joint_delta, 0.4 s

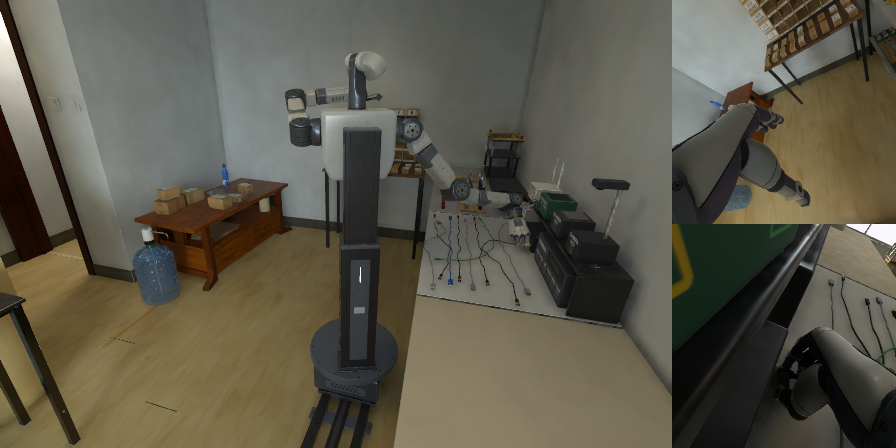R joints -9 37 71 45 -21 -88 134, -32 -787 15, -12 -31 -94, -93 36 0, 0, tips 18 39 106, 18 58 109, 7 45 62, -11 43 56, -22 42 51. L joints 108 9 -85 97 72 -94 86, 516 -72 481, 0 0 -100, -100 0 0, 96, tips 15 12 123, 21 -106 124, 4 -106 125, -13 -107 122, -28 -104 102. Torso joints 830. Base. Camera -1368 170 719, 92 -5 -39, -6 -100 -1

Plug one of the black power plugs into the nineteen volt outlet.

R499496500510500494499500t500498500i500500500m500500500r500500500l501500500 L500501500500500501499500 B500500500
